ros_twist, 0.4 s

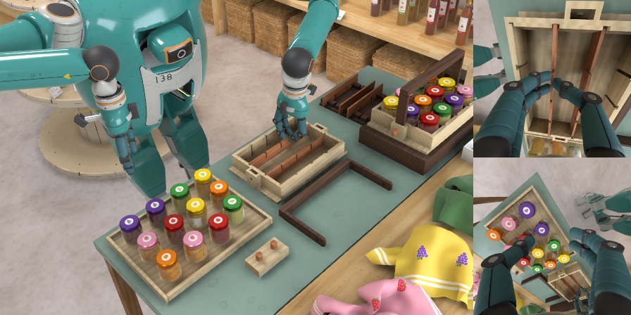R 358 -292 995, 1 1 -100, -86 51 0, 54, tips 0 -36 145, 12 35 146, -12 35 146. L 445 123 854, -12 0 -99, 99 -1 -12, 0, tips 0 8 145, 12 -7 146, -12 -7 146. Base. Camera 1193 -651 1711, -60 47 -65, 67 74 -8

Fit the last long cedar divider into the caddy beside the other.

right_twist: {linear: {x: 0.000, y: 0.000, z: 0.000}, angular: {x: 0.00, y: 0.00, z: 0.00}}
right_gripper: {position: 0.054}
right_thumb: {thumb_x: 0.000, thumb_y: 0.000, thumb_z: 0.000}
right_index: {index_x: 0.000, index_y: 0.000, index_z: 0.000}
right_middle: {middle_x: 0.000, middle_y: 0.000, middle_z: 0.000}
left_twist: {linear: {x: 0.001, y: -0.001, z: -0.019}, angular: {x: 0.00, y: 0.00, z: 0.00}}
left_gripper: {position: 0.000}
left_thumb: {thumb_x: 0.000, thumb_y: 0.000, thumb_z: 0.000}
left_index: {index_x: 0.000, index_y: 0.000, index_z: 0.000}
left_middle: {middle_x: 0.000, middle_y: 0.000, middle_z: 0.000}
cmd_vel: {linear: {x: 0.000, y: 0.000}, angular: {z: 0.000}}
